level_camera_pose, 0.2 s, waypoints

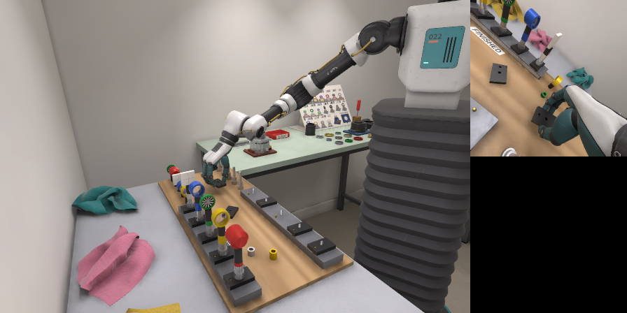R -77 405 880, 0 100 0, -83 0 -55, 29, tips 15 22 124, 24 66 126, 6 67 125, -9 40 58, -21 40 53. Base. Camera 459, -1 34 94, 100 4 0
R481601470500600500417500445029t500500500i500500500m500500500r500500500l500500500 B500500500

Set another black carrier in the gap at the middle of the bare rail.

R489596461500600500404500471014t501516496i499493498m500495498r500501499l500500499
